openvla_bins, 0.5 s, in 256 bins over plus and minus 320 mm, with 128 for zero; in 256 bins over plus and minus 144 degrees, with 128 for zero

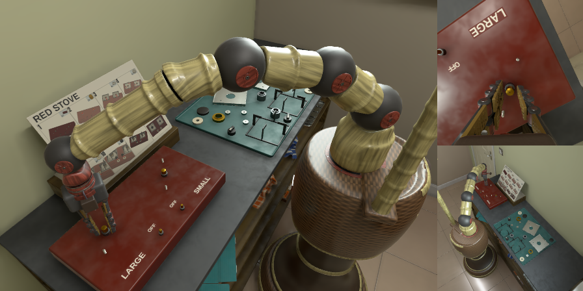R -323 225 817, 2 74 67, -87 35 -36, 28. Base. Camera 816, -2 -74 -67

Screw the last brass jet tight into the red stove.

128 128 128 127 89 93 0 128 128 128
